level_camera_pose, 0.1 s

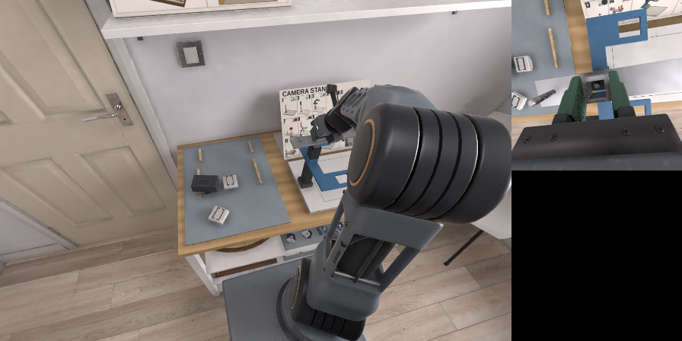R 203 449 529, -13 84 52, 97 -1 26, 32. Base. Head -15 50. Camera 737, 0 77 64, 100 0 0
R551612382487584552597499526032 B500500500 E500500

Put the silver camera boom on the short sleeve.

R551614382488584552597498526000
